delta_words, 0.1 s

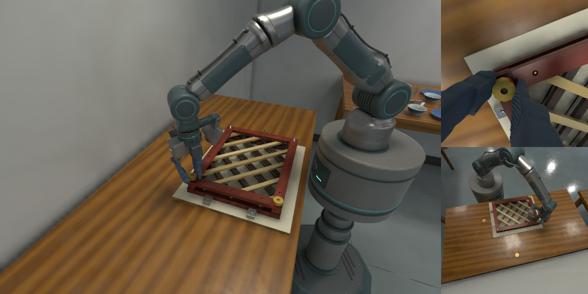R -70 501 589, 9 99 5, 85 -10 51, 26. Base. Camera 576, 1 56 83, 100 -2 0

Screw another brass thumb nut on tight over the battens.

R right 1 near 7 cw 28 close 9 B500500500
